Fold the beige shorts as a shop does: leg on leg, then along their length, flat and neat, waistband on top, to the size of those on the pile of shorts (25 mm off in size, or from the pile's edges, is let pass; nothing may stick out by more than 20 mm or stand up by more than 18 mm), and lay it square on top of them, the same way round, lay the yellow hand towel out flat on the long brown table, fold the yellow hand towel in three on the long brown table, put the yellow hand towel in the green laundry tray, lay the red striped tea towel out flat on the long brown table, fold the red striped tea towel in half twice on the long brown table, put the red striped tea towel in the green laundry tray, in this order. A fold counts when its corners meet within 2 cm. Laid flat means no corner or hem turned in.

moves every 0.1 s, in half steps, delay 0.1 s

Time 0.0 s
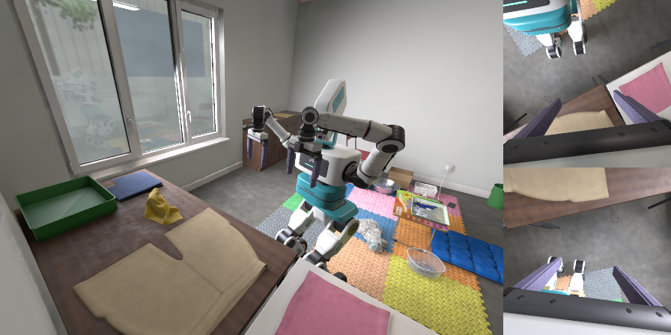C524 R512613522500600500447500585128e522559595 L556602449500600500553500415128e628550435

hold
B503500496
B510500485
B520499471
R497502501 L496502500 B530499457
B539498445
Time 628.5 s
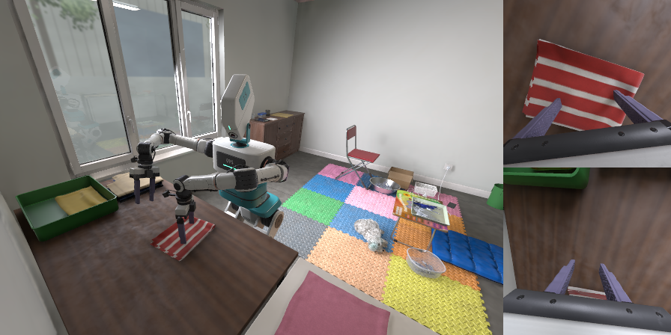C524 R371653475495596471558526577060e368595569 L431678450500600500500500600127e498590424

L505506508501480498500
L506504511500478500500
L508504514500476500500
L508506512501476498500e498490506
L508504514501476498500
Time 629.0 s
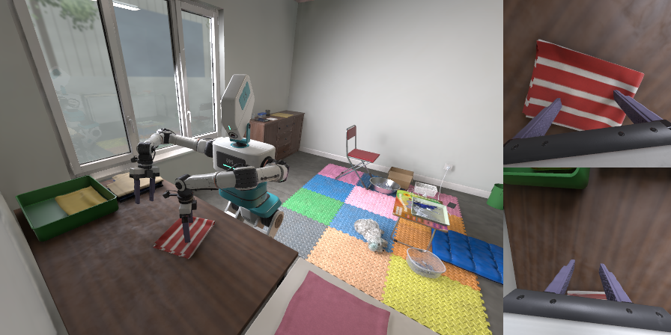C524 R371653475495596471558526577060e368595569 L432678452500600500481500598127e498588424

L509504514500476500500
L511506515500476500500
L511504515501476498500
L511504517501476498500
L511506517500476500500
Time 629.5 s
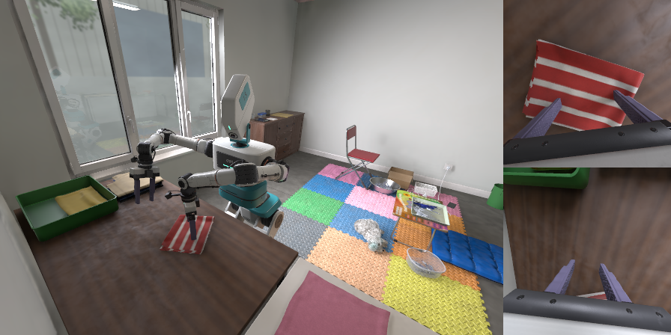C524 R371653475495596471558526577060e368595569 L434678455500600500460500592127e499586425

L511504517500478500500
L511504517501478498500
L511506517501476498500
L511504515500478500500
L511504515500480500500
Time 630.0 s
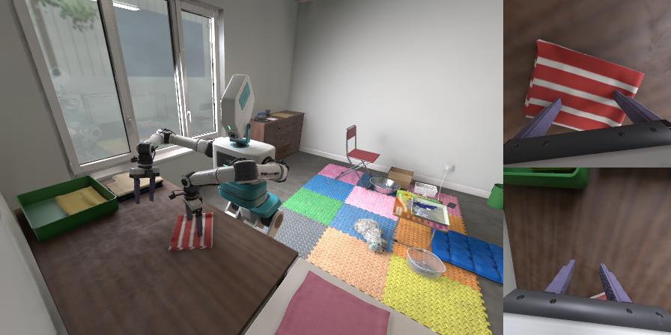C524 R371653475495596471558526577060e368595569 L437678459500600500441500581127e498583426

L510506513501484498500
L509504510501488498500
L506504507
hold
hold
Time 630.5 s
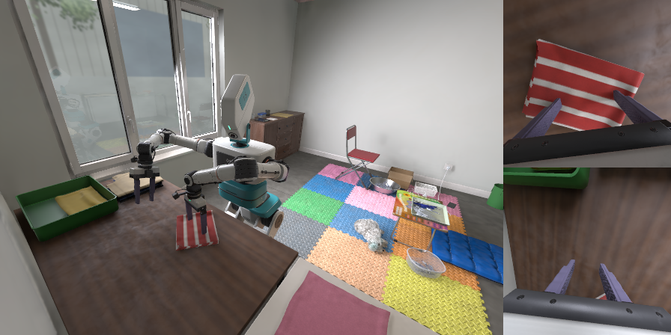C524 R371653475495596471558526577060e368595569 L439678462500600499432500573127e499582427

hold
L504506506501494498500
L507506509501488498500
L511504515500484500500
L512504518500482500500
L512506518501478498500
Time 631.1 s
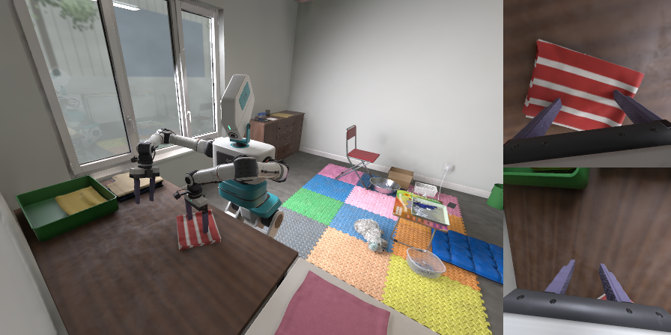C524 R371653475495596471558526577060e368595569 L440678463500600499426500567127e499581427

L514506518503476499500
L516504519503478499500
L516504519501478498500
L515506521500476500500
L515506521500476500500
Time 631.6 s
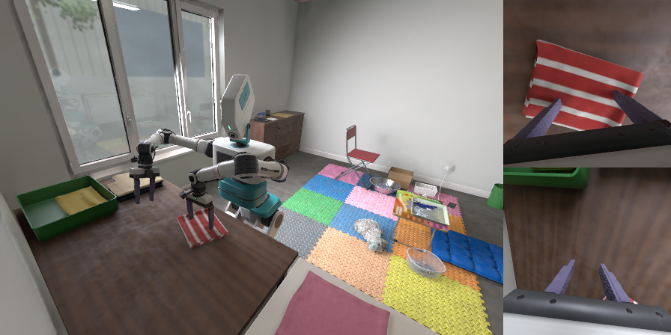C524 R371653475495596471558526577060e368595569 L443678468500600500413500549127e498577429

L516504519503476499500e498486510
L516504519503476499500
L518506520500478500500
L517506522500478500500
L517504522503480499500
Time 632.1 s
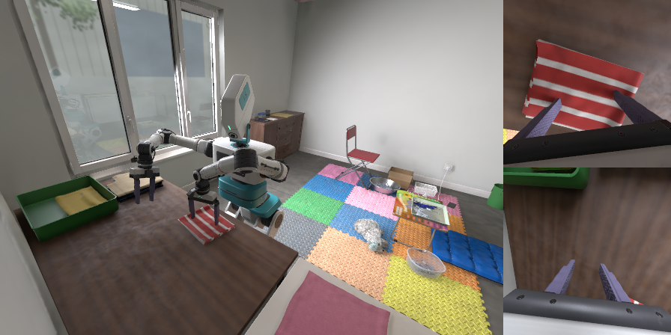C524 R371653475495596471558526577060e368595569 L447678472500600499405500531127e498574432

L518506520503484499500
L520506521
L521504523
L521504523
L519506522
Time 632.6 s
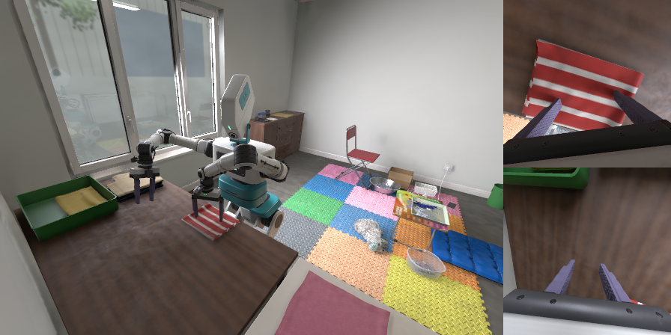C524 R371653475495596471558526577060e368595569 L451678477500600500402500520127e498571434

L518506520
L518504520
L517506517
L514506514
L510504513
